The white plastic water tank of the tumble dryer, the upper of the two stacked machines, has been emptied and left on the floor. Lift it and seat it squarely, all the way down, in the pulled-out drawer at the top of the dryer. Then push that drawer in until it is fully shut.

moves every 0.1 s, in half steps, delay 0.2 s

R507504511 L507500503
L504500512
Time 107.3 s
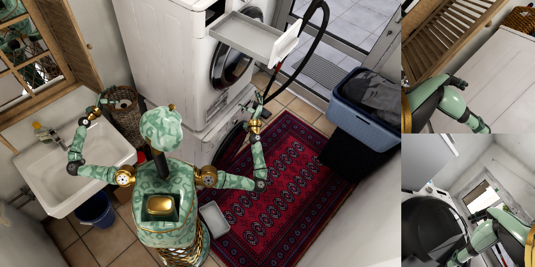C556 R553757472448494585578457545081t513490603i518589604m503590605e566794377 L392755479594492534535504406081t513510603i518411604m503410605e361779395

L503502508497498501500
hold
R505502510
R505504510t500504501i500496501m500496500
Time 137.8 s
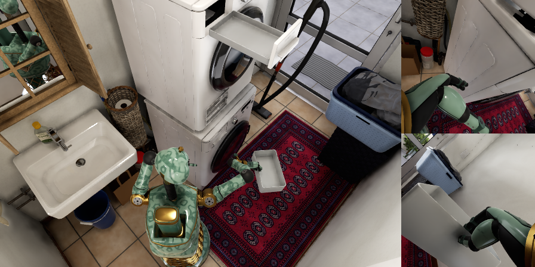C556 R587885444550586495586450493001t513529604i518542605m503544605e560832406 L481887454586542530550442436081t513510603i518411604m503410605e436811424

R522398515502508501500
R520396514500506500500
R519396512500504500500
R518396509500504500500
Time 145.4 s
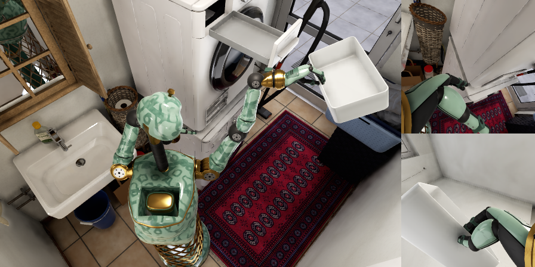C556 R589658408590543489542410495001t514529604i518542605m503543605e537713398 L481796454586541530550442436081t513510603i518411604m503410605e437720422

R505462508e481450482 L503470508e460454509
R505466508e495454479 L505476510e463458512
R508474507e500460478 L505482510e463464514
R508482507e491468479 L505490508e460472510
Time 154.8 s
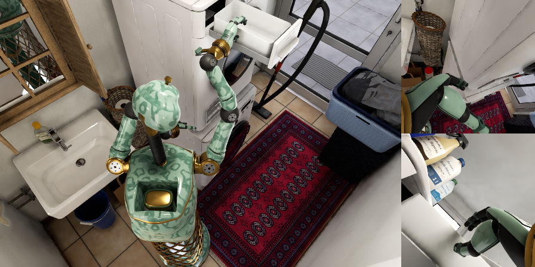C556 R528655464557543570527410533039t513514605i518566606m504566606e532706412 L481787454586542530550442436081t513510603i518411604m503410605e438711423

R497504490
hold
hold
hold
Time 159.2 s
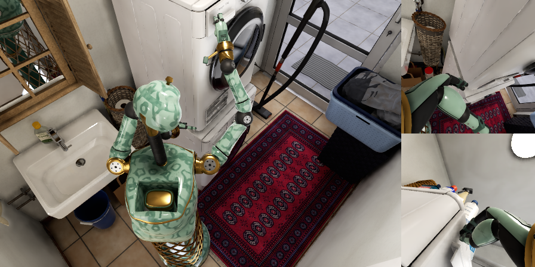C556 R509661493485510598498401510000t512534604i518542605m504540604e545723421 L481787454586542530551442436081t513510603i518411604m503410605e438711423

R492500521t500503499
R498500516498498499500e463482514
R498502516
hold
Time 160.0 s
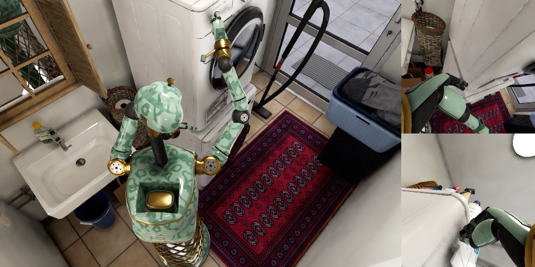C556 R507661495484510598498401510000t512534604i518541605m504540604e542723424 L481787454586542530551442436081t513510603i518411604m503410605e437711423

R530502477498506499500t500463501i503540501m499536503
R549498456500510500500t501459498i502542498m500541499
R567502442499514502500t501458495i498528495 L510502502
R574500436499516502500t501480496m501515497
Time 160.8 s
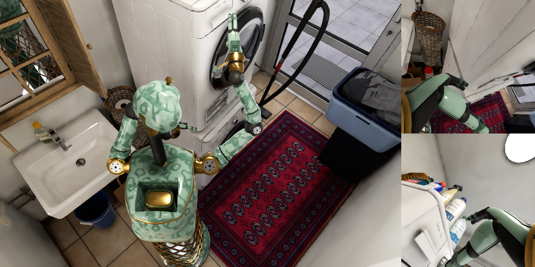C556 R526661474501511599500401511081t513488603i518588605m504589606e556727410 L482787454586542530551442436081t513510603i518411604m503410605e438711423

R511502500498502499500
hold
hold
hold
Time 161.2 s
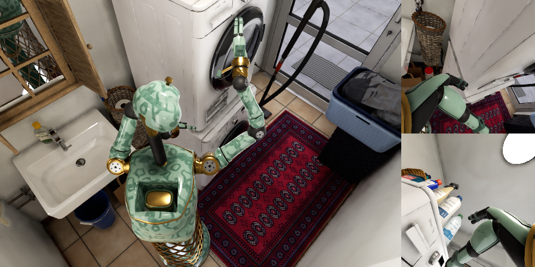C556 R528661472504511599500401511081t513489603i518589604m504589606e558728408 L481787454586542530551442436081t513510603i518411604m503410605e438711423

hold
hold
R505500510
R504500512
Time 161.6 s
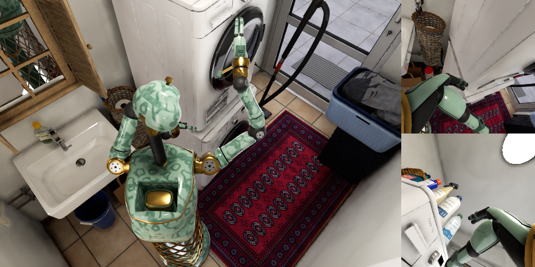C556 R528661471503511599500401511081t513489603i518589604m504589606e558728407 L481787454586542530551442436081t513510603i518411604m503410605e438711423

hold
hold
hold
hold
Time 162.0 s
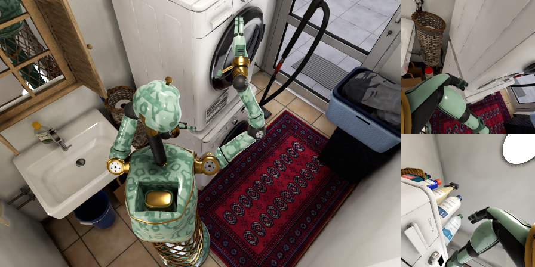C556 R528661472503511599500401511081t513489603i518589604m504589606e558728408 L481787454586542530551442436081t513510603i518411604m503410605e438711423

hold
hold
hold
hold
hold
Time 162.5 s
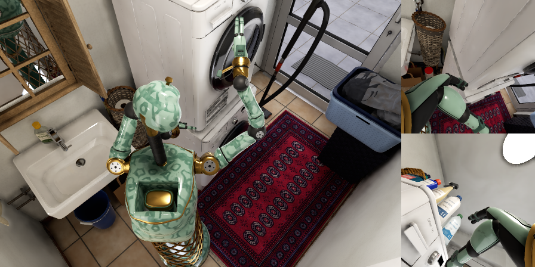C556 R528661472504511599500401511081t513489603i518589604m504589606e558728408 L481787454586542530551442436081t513510603i518411604m503410605e438711423

hold
hold
L505502508
hold
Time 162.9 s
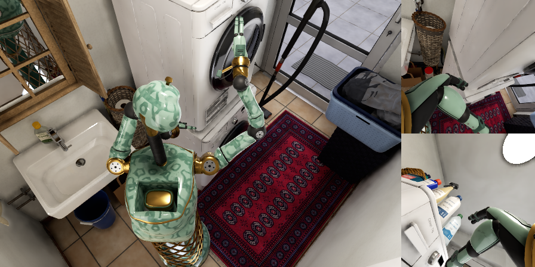C556 R528661472503511599500401511081t513489603i518589604m504589606e558728408 L481787454586542530551442436081t513510603i518411604m503410605e438711423

hold
hold
hold
hold
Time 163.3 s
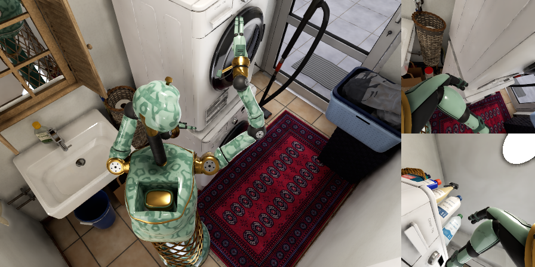C556 R528661472503511599500401511081t513489603i518589604m504589606e558728408 L481787454586542530551442436081t513510603i518411604m503410605e438711423

done
